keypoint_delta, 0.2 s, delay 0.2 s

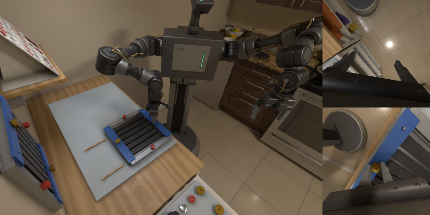R -14 710 690, -1 100 0, -4 0 -100, 26. L 510 502 524, 0 100 0, 100 0 -8, 110. Base. Camera 1621, 3 66 75, 100 -4 0

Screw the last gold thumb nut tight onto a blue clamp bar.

R500500499530500474473500526 L500500500
